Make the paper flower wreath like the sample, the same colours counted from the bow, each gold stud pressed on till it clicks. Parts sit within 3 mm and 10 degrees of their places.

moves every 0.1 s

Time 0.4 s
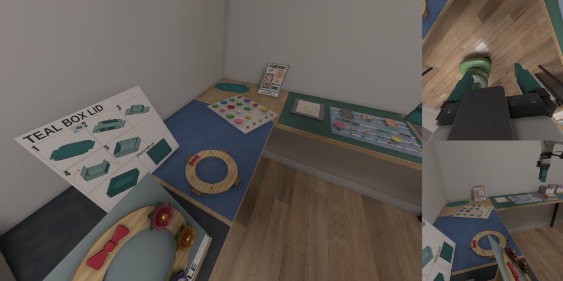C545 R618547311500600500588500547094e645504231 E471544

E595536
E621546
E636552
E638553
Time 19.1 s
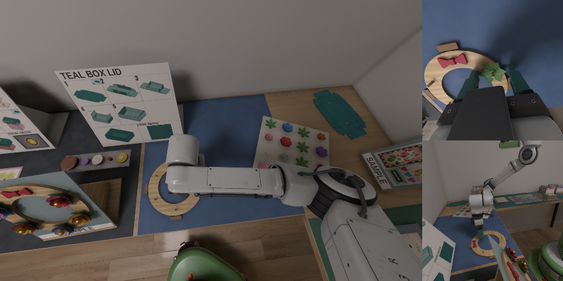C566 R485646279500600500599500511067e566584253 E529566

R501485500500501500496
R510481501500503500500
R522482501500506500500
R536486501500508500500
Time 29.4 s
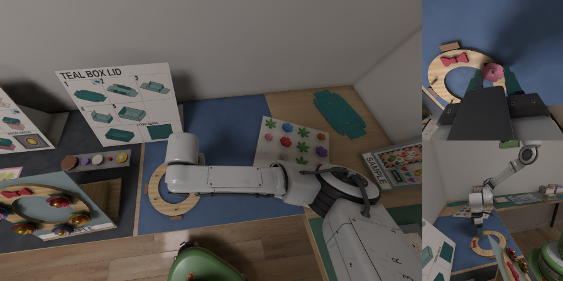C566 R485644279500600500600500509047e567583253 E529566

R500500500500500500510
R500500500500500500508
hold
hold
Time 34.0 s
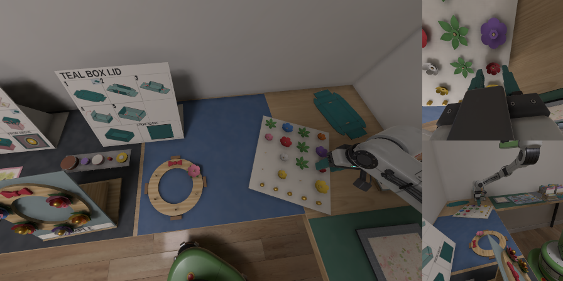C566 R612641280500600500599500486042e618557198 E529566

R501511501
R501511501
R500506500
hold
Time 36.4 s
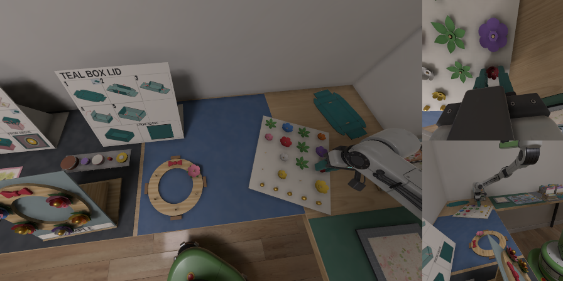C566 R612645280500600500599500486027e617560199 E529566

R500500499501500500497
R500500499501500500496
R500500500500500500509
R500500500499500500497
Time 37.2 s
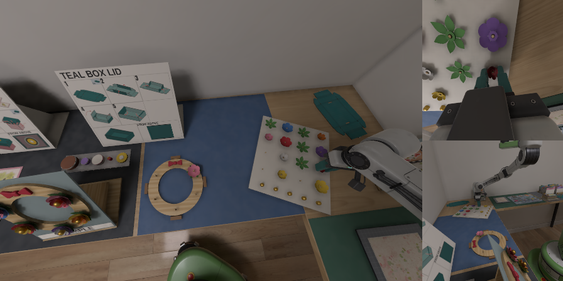C566 R612645280500600500599500486023e617560199 E529566

R500500500500500500497
hold
hold
R500500500500500500509
hold
R500500500500500500509
R500500500500500500509
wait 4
R500496500
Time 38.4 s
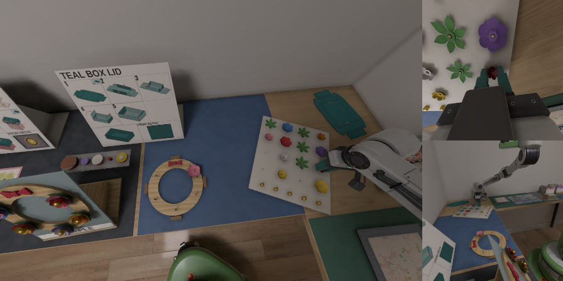C566 R612645280500600500599500486024e617560199 E529566

R499492500
R497485500500501500500e503490498
R492480500500502500500e504488498
R478479499500502500500e503491498
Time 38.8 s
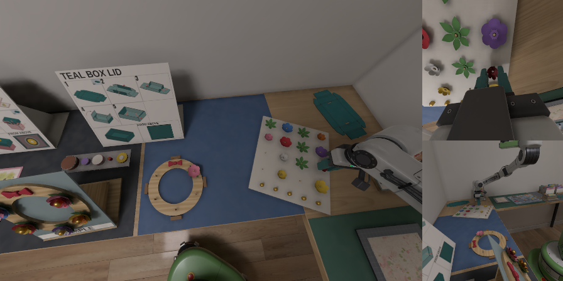C566 R611640280500600500599500484024e618556198 E529566

R463482499500503500500e501497501
R451488499500503500500e498503506
R445494498500503500500e496507510
R442497498500503501500e494510514
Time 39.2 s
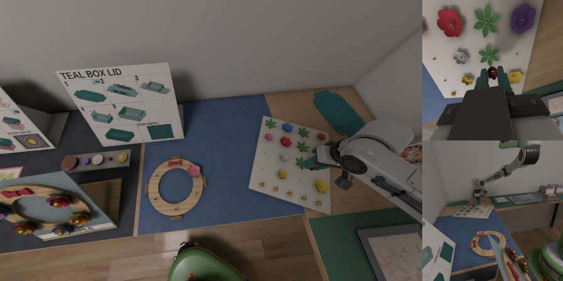C566 R592635280501600500598499480024e618557200 E529566

R442499499500503501500e493511517
R443500499500503500500
R442500499500504500500
R442500498
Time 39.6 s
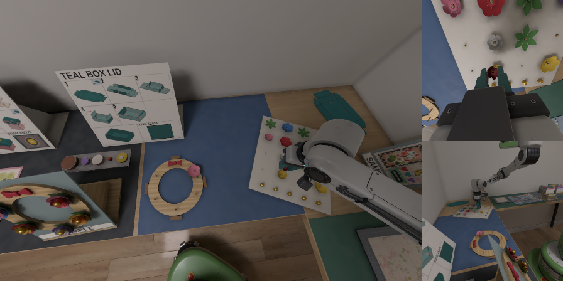C566 R567634280500600500597500475024e614563209 E529566

R442500498500503501500
R442500499500503501500e481516530
R442499499500503500500e478514534
R443500499500503500500e474516534
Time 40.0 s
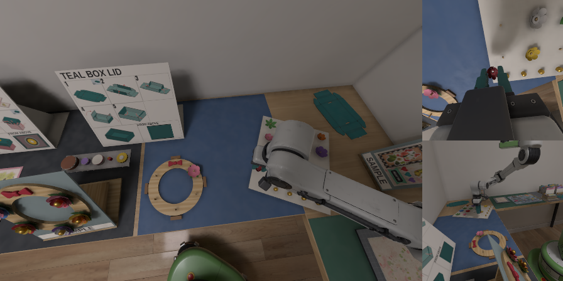C566 R543634280500600500596500471024e606570222 E529566

R443500498500504500500e470518533
R443500498500504500500e467517534
R442499499500503500500e464516534
R442500499500503501500e461515532
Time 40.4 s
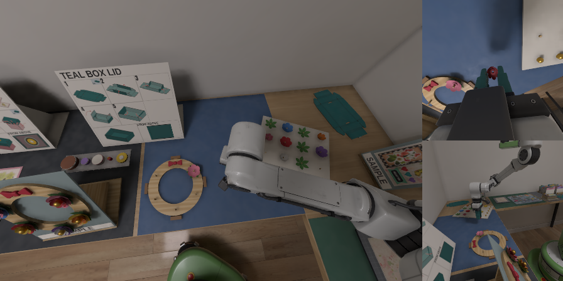C566 R518634280500600500594500466024e592577237 E529566

R443500498500503501500e458513529
R446501499500503500500e458512526
R450503499500503500500e459511523
R458505499501503500500e465509517
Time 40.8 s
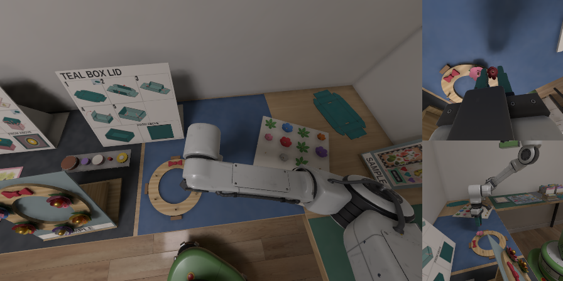C566 R495635279500600499592500462024e574582249 E529566

R468505499501503501500e473507511
R480507499500502501500
R490508500500502500500
R496506500
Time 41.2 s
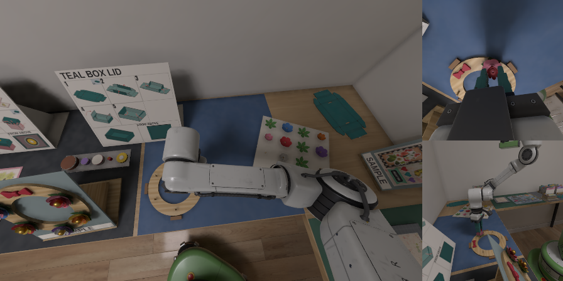C566 R485638279500600500591500458024e566585252 E529566

R499504500
R500502500
hold
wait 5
R500501500
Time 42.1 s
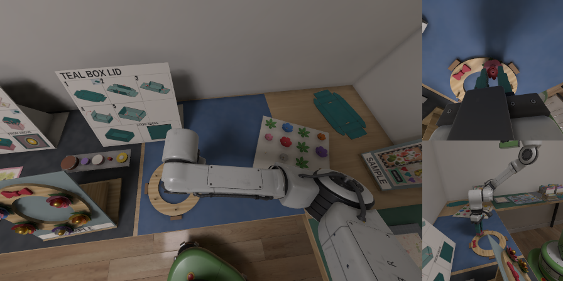C566 R485639279500600500591500458024e566585251 E529566

R500502500
R500503499
R500503499
R500503500
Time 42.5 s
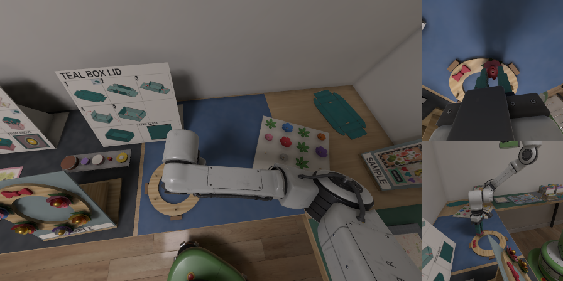C566 R485640279500600500591500458024e566586251 E529566

R500504500
R500506500
R500507500500500500509
R500504500
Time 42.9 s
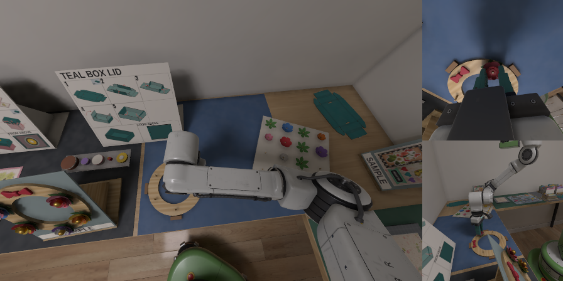C566 R485642279500600500591500458027e565587251 E529566

R500501500500500500509
hold
R500499500500500500509
hold
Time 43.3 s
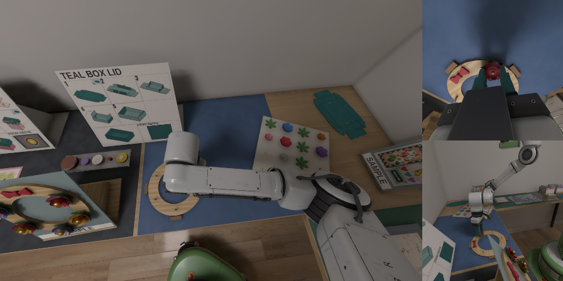C566 R485643279500600500591500458032e565587250 E529566

R500500500500500500509
R500500500
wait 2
R500499500500500500510
R500499500500500500509
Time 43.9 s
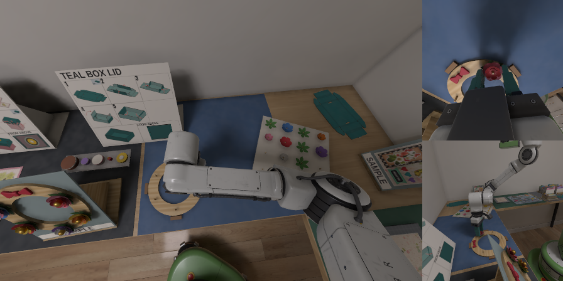C566 R485642279500600500591500458043e565587250 E529566

R500500500
hold
hold
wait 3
R502493499500498500497
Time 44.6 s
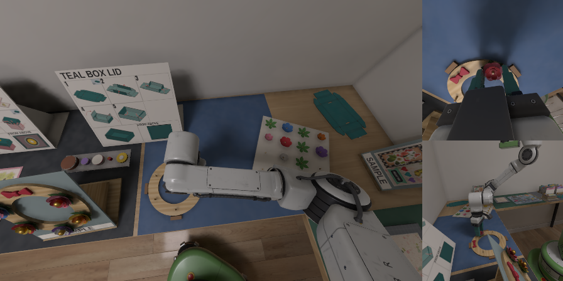C566 R485642279500600500591500458039e565587250 E529566

R506488499500497500496
R516487497500496500500
R526490494500495500497e526491492
R537493492500494500500e535489486
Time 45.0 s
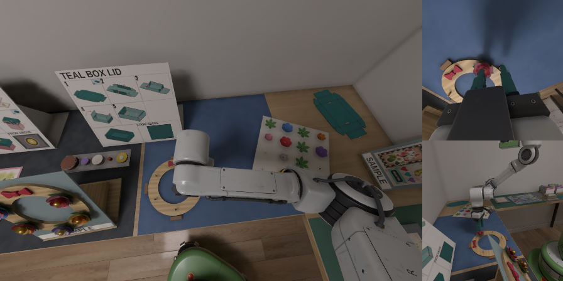C566 R493638278500600500593500464035e572584249 E529566

R544495492500494500497e540489480
R548497491500494500500e541489474
R549498490500494500497e541487471
R549499490500494500500e540485469
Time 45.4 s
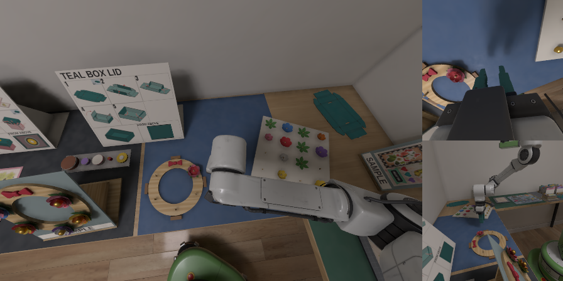C566 R513637273500600501596501473029e589579238 E529566

R550500490499494500497e538483468
R550500490499494500500e535482466
R550501490500495499497e532481464
R547501490500495499500e529480465
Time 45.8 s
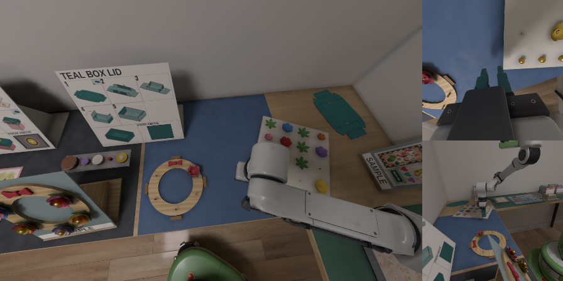C566 R535637269500600500598500481023e604572223 E529566

R544502491500494500500
R536504493500494500500
R528505494500494500500
R518506496500495500500
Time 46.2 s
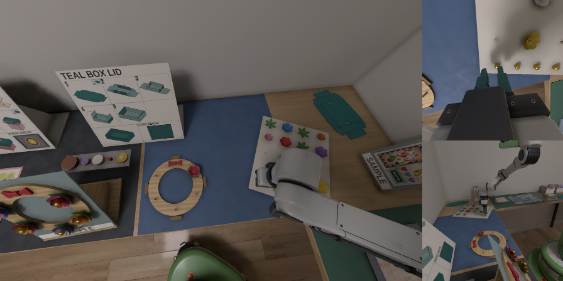C566 R549639266500600500599500490023e612565211 E529566

R510507498499497500497
R504506500500499499497
R501503500500500499497
hold
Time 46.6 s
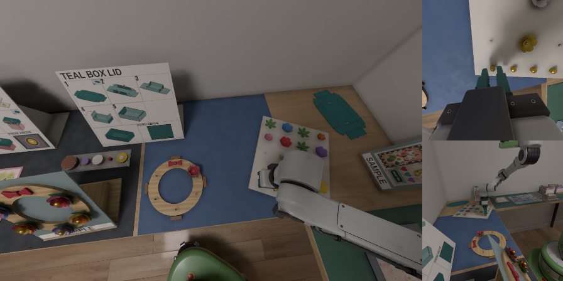C566 R551641265500600500600500492020e613565209 E529566

hold
R500500500
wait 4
R500506500
R500512500
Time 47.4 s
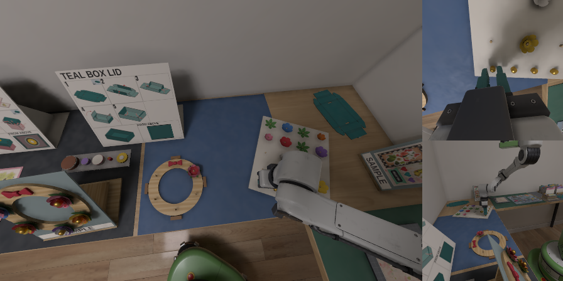C566 R551643265500600500600500492020e613566209 E529566

R500511500
R500506501
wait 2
R500500500500500500480
hold
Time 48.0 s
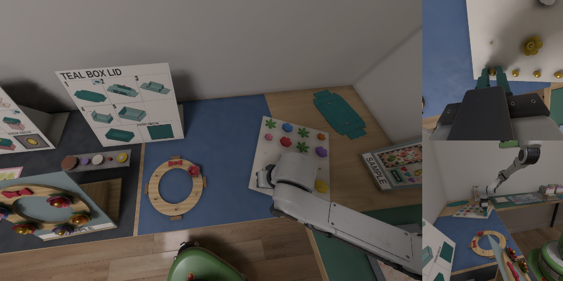C566 R551645266500600500600500492020e612568209 E529566

hold
R500499499
hold
hold
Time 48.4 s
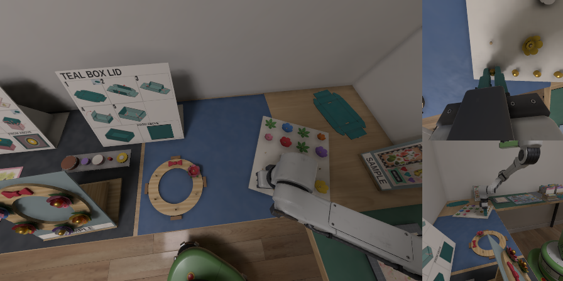C566 R551645265500600500600500492013e612567209 E529566

hold
hold
R500493500
R498485501500499500500
R490480502500498500500e501491511
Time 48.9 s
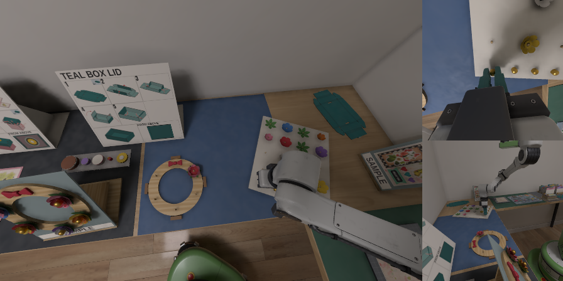C566 R550641266500600500600500492013e612566209 E529566

R480479504500497500500e497493520
R466483506500497500500e489501530
R456489508500497500500e480509538
R449494510500497500500e473513543
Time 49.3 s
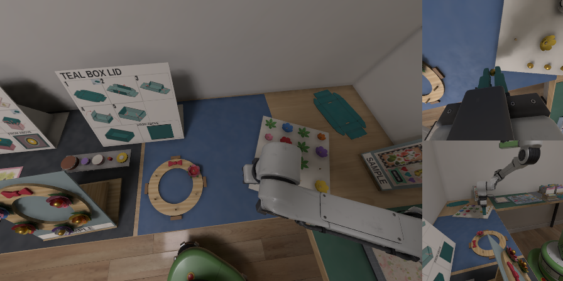C566 R535635269500600500600500497013e608566221 E529566

R448497510500497500500e469514543
R447498510500497501500e465514541
R447499510500497501500e462513539
R447500511500497500500e459512537
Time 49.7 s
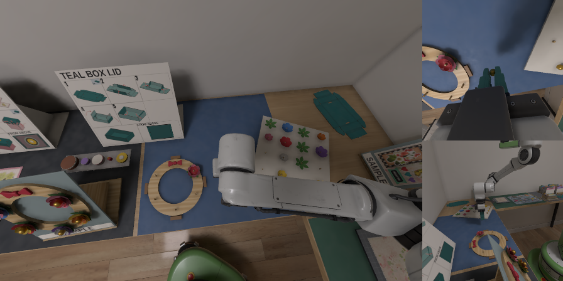C566 R512634274500600500600500501013e594572239 E529566

R448501510500497500500e457510535
R450502509501497500500e458508530
R454503509501497500500e460507525
R461504508500497501500e466505519
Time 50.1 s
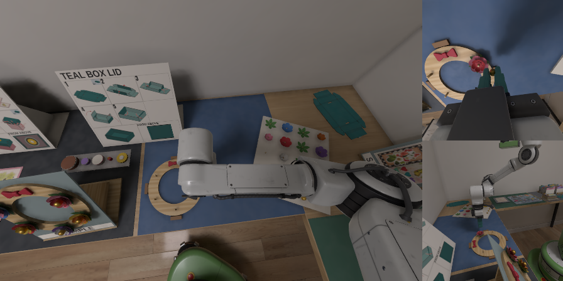C566 R492636278501600500600499506013e576575253 E529566

R470505506500497501500
R482507503500497500500
R491508502
R497507501
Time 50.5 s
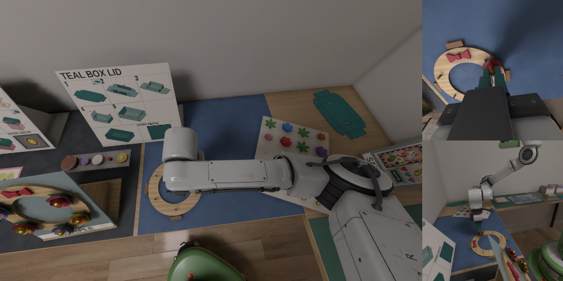C566 R485639279501600499600500509013e567577257 E529566

R500504500
hold
R500500500
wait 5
R500502500
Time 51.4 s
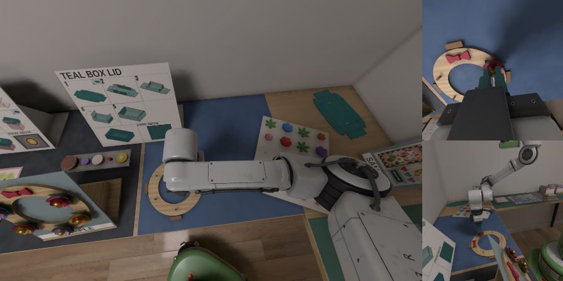C566 R485639279500600500600500509013e567577257 E529566

R500505500
R500506500
R500505500
R500505500
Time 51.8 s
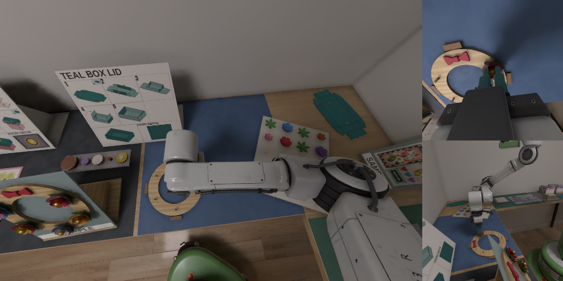C566 R485642280500600500600500509013e567578256 E529566

R500505500
R500506499
R500507499
hold
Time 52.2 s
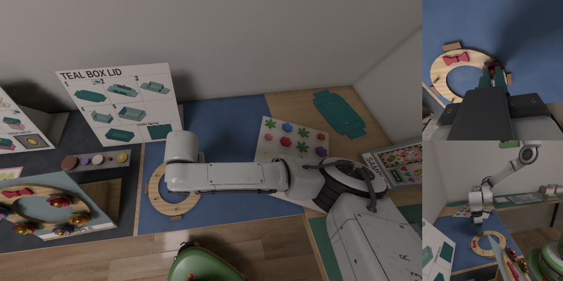C566 R485642280500600500600500509013e567579256 E529566

hold
R500503500
R500499500
R500498500
R500497500
R500497499
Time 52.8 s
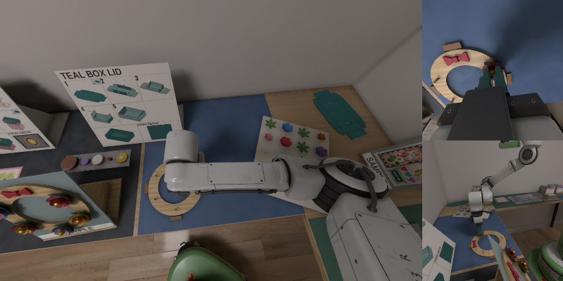C566 R485641280500600500600500509013e567579256 E529566

hold
hold
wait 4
R500501500
R500502500500500501510
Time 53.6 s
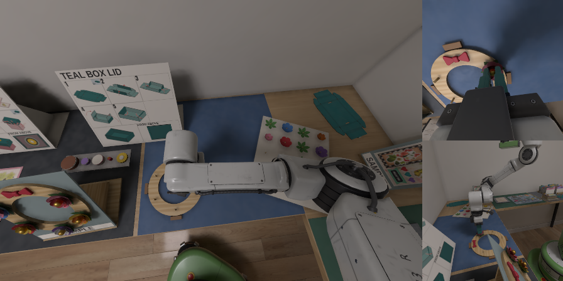C566 R485641279501600500600499509013e567579256 E529566

R500501500500500501508
hold
hold
hold
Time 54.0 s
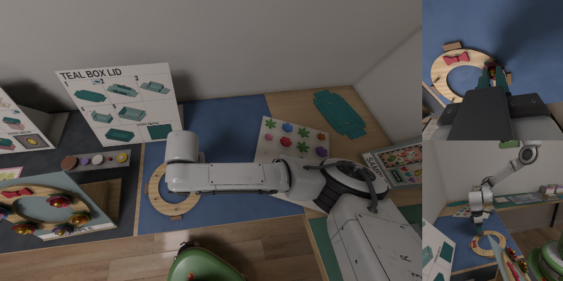C566 R485642279500600500600500509021e567579256 E529566

hold
hold
hold
R501494501500499500540e502493504
R505488503500499500540
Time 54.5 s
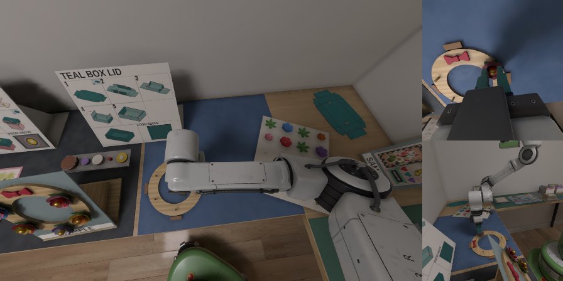C566 R485640280500600500600500510021e568578256 E529566

R514488509500499500540
R524492515500498500540
R533495521500498500535
R539496524500498500500
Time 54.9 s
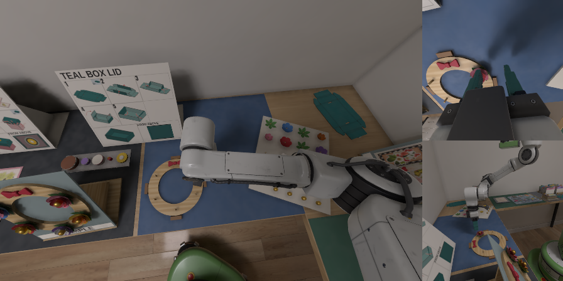C566 R496637287500600500599500512054e575574255 E529566

R542497527500498500500e526485492
R543499528e524484492
R544500528500498500500
R544500527
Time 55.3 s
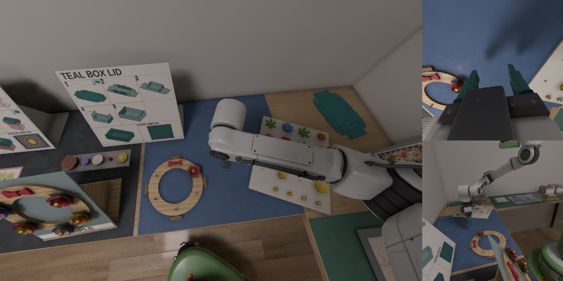C566 R515637298499600500599501515067e585568251 E529566

R544499527500498499500
R544499528500498499500e514487495
R544499528501498500500e512487496
R544500528e510489496
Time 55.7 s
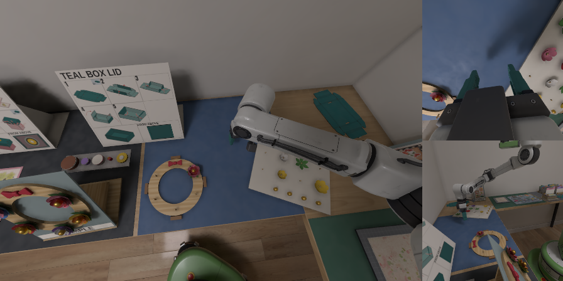C566 R534637310500600500598500518067e591563248 E529566

R544500528500498500500
R543500528
R543499528500498500500
R543500527e501492503
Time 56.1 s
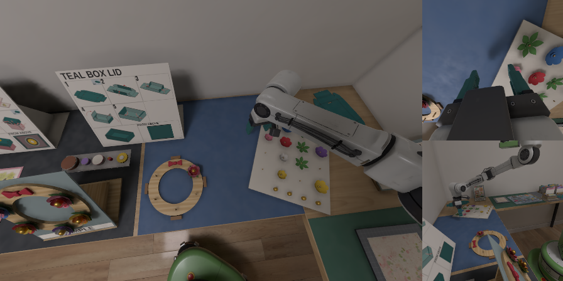C566 R553637321500600499598501521067e593560248 E529566

R541502526501498500500e499492505
R538502524
R532503520500498499500
R525505515500498499500
